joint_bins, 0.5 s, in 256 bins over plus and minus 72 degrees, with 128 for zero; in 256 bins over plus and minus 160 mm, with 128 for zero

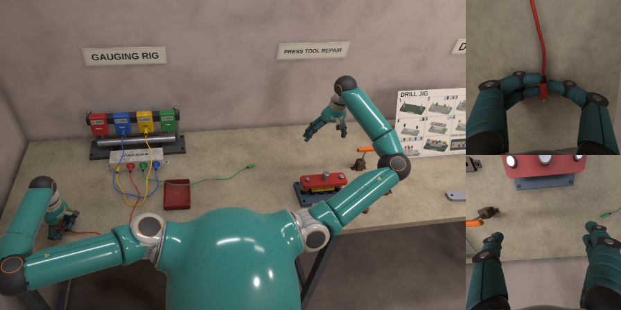R joints 6 119 50 90 115 -106 -65, 445 -425 1065, 9 1 -100, 3 100 2, 126, tips 0 -75 146, 12 74 147, -12 74 147. L joints 122 141 -100 121 100 -84 -18, 281 538 851, 0 0 -100, -93 37 0, 8, tips 0 14 130, 12 -10 131, -12 -12 131. Torso joints 347. Base. Camera -477 125 1923, 70 -15 -70, -16 -99 5

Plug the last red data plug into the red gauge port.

128 128 128 128 128 128 128 255 128 128 128 128 128 128 128 128 128 128 128 128 128 128 128 128 0 128 122 126 128 129 127 128 133 126 128 128 128 128
